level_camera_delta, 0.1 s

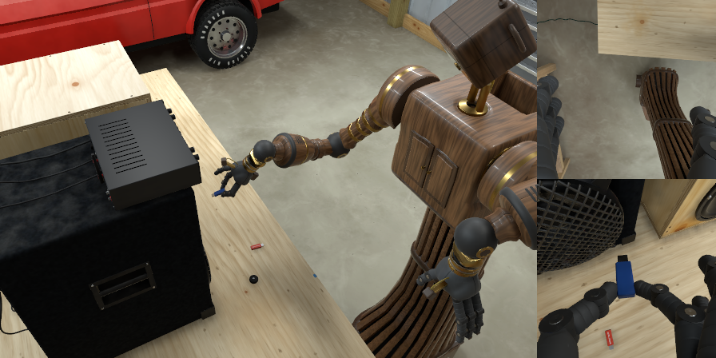R -169 1190 1214, -64 77 -1, -14 -10 98, 13, tips 0 -17 145, 23 77 145, 0 14 146, -23 77 145. L 384 916 565, 0 100 0, -46 0 89, 126, tips 0 76 145, 23 -74 147, 0 -74 147, -23 -74 147. Camera 2270, 0 68 73, 100 1 0

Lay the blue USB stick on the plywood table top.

R496550510501503496487t500509497i500501500m500486494r500501500 L500500500
